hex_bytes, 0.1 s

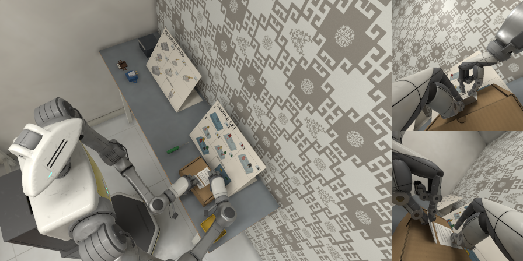R 179 1282 425, -14 74 66, -15 -68 72, 3, tips 16 37 134, 17 66 136, 6 47 80, -11 44 72. L 111 1281 391, 62 66 43, -44 74 -50, 0, tips 17 -40 134, 19 -51 134, 7 -48 68, -11 -47 60. Base. Camera 1386, 7 88 47, 100 -8 0

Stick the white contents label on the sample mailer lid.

7FF7F080F800800800EC4800800800800800800800800800800800800800800800800800800FF2800800800800800800800800800800800800800800800
